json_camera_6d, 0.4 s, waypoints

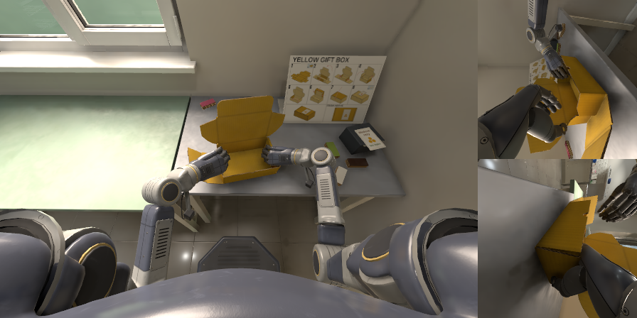R 139 -19 742, -16 -27 95, -98 17 -11, 5, tips 14 37 123, 21 58 124, 4 58 125, -13 57 121, -27 57 109. L -85 8 600, -9 -27 96, -98 22 -3, 30, tips 14 -24 125, 21 -70 125, 4 -69 125, -13 -69 122, -28 -72 109. Base. Head 0 58. Camera 645, 0 -53 -85
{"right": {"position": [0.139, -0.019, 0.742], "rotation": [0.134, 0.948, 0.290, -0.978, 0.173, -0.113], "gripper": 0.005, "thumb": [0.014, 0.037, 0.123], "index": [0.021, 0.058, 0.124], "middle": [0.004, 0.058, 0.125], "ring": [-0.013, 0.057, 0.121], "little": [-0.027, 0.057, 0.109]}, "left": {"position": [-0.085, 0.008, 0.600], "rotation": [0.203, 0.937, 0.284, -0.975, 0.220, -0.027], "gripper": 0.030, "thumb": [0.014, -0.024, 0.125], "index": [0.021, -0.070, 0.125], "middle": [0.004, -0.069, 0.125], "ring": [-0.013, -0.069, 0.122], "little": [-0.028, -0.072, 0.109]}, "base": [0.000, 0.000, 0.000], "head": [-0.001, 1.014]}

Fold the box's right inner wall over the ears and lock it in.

{"right": {"position": [0.137, -0.013, 0.753], "rotation": [0.131, 0.930, 0.344, -0.976, 0.182, -0.122], "gripper": 0.000, "thumb": [0.016, 0.046, 0.120], "index": [0.021, 0.054, 0.123], "middle": [0.005, 0.055, 0.124], "ring": [-0.013, 0.056, 0.121], "little": [-0.027, 0.057, 0.109]}, "left": {"position": [-0.139, 0.011, 0.596], "rotation": [0.444, 0.885, 0.139, -0.893, 0.424, 0.154], "gripper": 0.031, "thumb": [0.015, -0.024, 0.125], "index": [0.020, -0.070, 0.125], "middle": [0.004, -0.069, 0.125], "ring": [-0.013, -0.069, 0.122], "little": [-0.028, -0.072, 0.109]}, "base": [0.000, 0.000, 0.000], "head": [-0.001, 1.014]}
